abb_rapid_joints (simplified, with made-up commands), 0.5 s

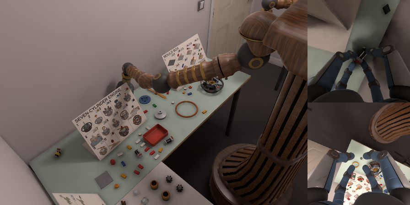R joints 76 79 -89 143 84 -100 -18, 435 -300 1116, 0 0 -100, 10 100 0, 43, tips 0 -32 179, 32 0 179, 0 31 179, -32 0 179. L joints 51 64 -89 51 49 -74 -89, 779 637 835, 4 32 -95, 11 94 32, 50, tips 0 42 179, 21 0 181, 0 -28 179, -20 0 181. Torso joints 444. Base. Camera -408 981 1965, 64 -32 -70, -52 -85 -9
T_ROB_R: MoveAbsJ [75.8,78.7,-88.7,142.7,83.9,-99.8,-18.1], v10, fine, tool0;
T_ROB_R: g_MoveTo 43.2;
T_ROB_R: Set_thumb [0.0,-31.6,178.5];
T_ROB_R: Set_index [31.7,0.0,178.8];
T_ROB_R: Set_middle [0.0,31.2,178.7];
T_ROB_R: Set_ring [-31.7,0.0,178.7];
T_ROB_L: MoveAbsJ [50.7,64.2,-88.6,50.8,49.3,-74.4,-88.7], v10, fine, tool0;
T_ROB_L: g_MoveTo 50.1;
T_ROB_L: Set_thumb [0.0,42.1,179.1];
T_ROB_L: Set_index [20.7,0.2,181.2];
T_ROB_L: Set_middle [-0.2,-27.6,178.8];
T_ROB_L: Set_ring [-20.3,-0.1,180.8];
Set_torso [443.6];
Set_base [0.0,0.0,0.0];

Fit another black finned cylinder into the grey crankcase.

T_ROB_R: MoveAbsJ [75.8,78.8,-88.5,142.8,84.0,-99.8,-18.1], v10, fine, tool0;
T_ROB_R: g_MoveTo 43.1;
T_ROB_R: Set_thumb [0.0,-32.3,178.8];
T_ROB_R: Set_index [32.1,0.0,178.9];
T_ROB_R: Set_middle [0.0,31.5,178.9];
T_ROB_R: Set_ring [-32.1,0.0,178.9];
T_ROB_L: MoveAbsJ [54.7,68.6,-87.1,61.9,50.7,-83.6,-84.7], v200, fine, tool0;
T_ROB_L: Set_index [10.9,0.1,176.8];
T_ROB_L: Set_middle [-0.2,-27.6,178.9];
T_ROB_L: Set_ring [-10.7,-0.1,177.0];
Set_base [0.1,0.0,0.0];
